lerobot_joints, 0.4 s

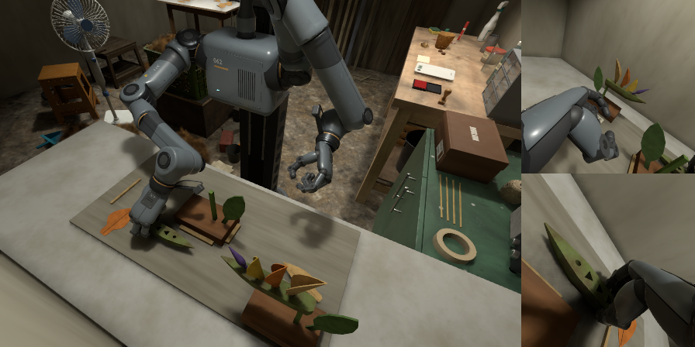R joints 70 20 -74 81 32 -89 67, 643 22 43, 0 -34 -94, 100 2 -1, 31, tips 17 21 124, 26 69 125, 6 69 125, -13 40 66. L joints 145 27 132 138 -58 -76 -69, 430 362 202, 65 -56 -52, -64 -76 2, 14, tips 17 -25 108, 26 -67 109, 6 -44 75, -13 -40 66. Torso joints 613. Base. Camera 879 477 691, -64 -30 -71, -46 89 4
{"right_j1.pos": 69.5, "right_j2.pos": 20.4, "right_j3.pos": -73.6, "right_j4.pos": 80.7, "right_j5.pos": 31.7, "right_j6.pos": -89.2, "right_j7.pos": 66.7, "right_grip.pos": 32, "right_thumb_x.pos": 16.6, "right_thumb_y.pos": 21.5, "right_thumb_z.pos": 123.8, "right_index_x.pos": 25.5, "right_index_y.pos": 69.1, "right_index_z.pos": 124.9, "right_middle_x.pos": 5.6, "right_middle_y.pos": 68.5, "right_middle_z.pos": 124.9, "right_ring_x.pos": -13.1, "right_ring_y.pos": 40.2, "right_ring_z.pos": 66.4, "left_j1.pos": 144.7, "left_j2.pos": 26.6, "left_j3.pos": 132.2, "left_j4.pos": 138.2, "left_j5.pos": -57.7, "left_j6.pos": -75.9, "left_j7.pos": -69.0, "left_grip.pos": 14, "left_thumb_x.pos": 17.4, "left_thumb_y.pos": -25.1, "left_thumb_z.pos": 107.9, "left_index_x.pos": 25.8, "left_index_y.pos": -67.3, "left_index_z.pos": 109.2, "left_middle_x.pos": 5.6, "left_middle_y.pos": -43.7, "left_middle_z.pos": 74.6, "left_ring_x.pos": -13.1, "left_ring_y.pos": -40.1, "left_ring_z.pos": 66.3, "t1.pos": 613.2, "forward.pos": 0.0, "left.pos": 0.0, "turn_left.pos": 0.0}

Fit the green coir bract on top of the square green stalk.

{"right_j1.pos": 69.6, "right_j2.pos": 20.5, "right_j3.pos": -73.5, "right_j4.pos": 80.8, "right_j5.pos": 31.8, "right_j6.pos": -89.4, "right_j7.pos": 66.6, "right_grip.pos": 11, "right_thumb_x.pos": 17.9, "right_thumb_y.pos": 38.1, "right_thumb_z.pos": 120.3, "right_index_x.pos": 24.5, "right_index_y.pos": 60.5, "right_index_z.pos": 122.6, "right_middle_x.pos": 5.6, "right_middle_y.pos": 59.9, "right_middle_z.pos": 122.3, "right_ring_x.pos": -13.2, "right_ring_y.pos": 40.2, "right_ring_z.pos": 61.1, "left_j1.pos": 144.7, "left_j2.pos": 26.6, "left_j3.pos": 132.2, "left_j4.pos": 138.2, "left_j5.pos": -57.7, "left_j6.pos": -75.9, "left_j7.pos": -69.1, "left_grip.pos": 15, "left_thumb_x.pos": 17.3, "left_thumb_y.pos": -25.2, "left_thumb_z.pos": 107.9, "left_index_x.pos": 25.9, "left_index_y.pos": -67.8, "left_index_z.pos": 109.1, "left_middle_x.pos": 5.6, "left_middle_y.pos": -43.7, "left_middle_z.pos": 74.8, "left_ring_x.pos": -13.2, "left_ring_y.pos": -40.1, "left_ring_z.pos": 66.4, "t1.pos": 613.2, "forward.pos": -0.1, "left.pos": 0.0, "turn_left.pos": 0.0}
